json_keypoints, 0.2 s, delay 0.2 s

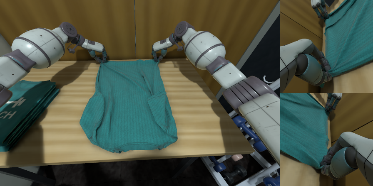R 1018 -171 34, 31 -1 -95, 29 95 9, 0, tips 21 46 154, 32 62 155, 6 60 154. L 1021 234 35, 32 -1 -95, -26 96 -10, 0, tips 22 -48 154, 30 -71 154, 6 -65 156. Base. Head -3 44. Camera 260 -4 432, 72 -4 -70, -5 -100 0
{"right": {"points": [980.1, -170.1, 148.3, 1014.6, -180.5, 33.4, 1020.5, -161.5, 35.2], "thumb": [21.5, 46.3, 153.7], "index": [31.5, 62.5, 154.9], "middle": [6.0, 60.2, 154.5]}, "left": {"points": [982.7, 235.6, 149.1, 1018.6, 243.7, 34.4, 1023.9, 224.6, 36.5], "thumb": [21.5, -47.5, 153.8], "index": [30.4, -70.6, 154.0], "middle": [5.7, -65.1, 156.1]}, "base": [0.0, 0.0, 0.000], "head": [-0.052, 0.769]}

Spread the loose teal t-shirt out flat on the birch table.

{"right": {"points": [981.2, -169.4, 146.2, 1015.1, -179.7, 31.1, 1021.0, -160.4, 32.9], "thumb": [23.3, 64.9, 147.5], "index": [29.2, 48.3, 149.0], "middle": [6.4, 54.5, 151.8]}, "left": {"points": [983.8, 237.1, 147.7, 1019.4, 245.4, 33.0, 1024.6, 226.2, 35.0], "thumb": [23.4, -67.4, 146.8], "index": [29.8, -61.2, 150.6], "middle": [6.5, -56.0, 151.9]}}
